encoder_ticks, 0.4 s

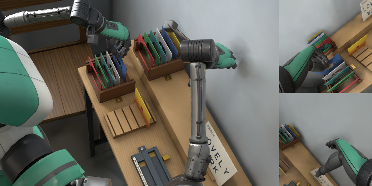R joints 104 49 -60 97 71 -98 41, 552 -215 357, 0 0 -100, 100 0 0, 96, tips 15 -12 123, 21 106 124, 4 106 125, -13 107 122, -28 104 102. L joints 58 43 -42 116 59 -78 28, 506 86 151, -2 -15 -99, -88 48 -5, 0, tips 15 -40 125, 21 -55 126, 4 -53 125, -13 -50 122, -28 -50 109. Torso joints 230. Camera -35 -508 1254, 38 34 -86, 74 -66 7
3234,2604,1370,3151,2856,931,2518,96,15,-12,123,21,106,124,4,106,125,-13,107,122,-28,104,102,2704,2543,1574,3373,2716,1162,2370,0,15,-40,125,21,-55,126,4,-53,125,-13,-50,122,-28,-50,109,230

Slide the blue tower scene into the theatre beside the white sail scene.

3234,2604,1370,3151,2856,931,2518,96,15,-12,123,21,106,124,4,106,125,-13,107,122,-28,104,102,2682,2545,1564,3367,2706,1178,2366,0,15,-45,123,21,-52,125,4,-52,125,-13,-49,122,-28,-50,109,230
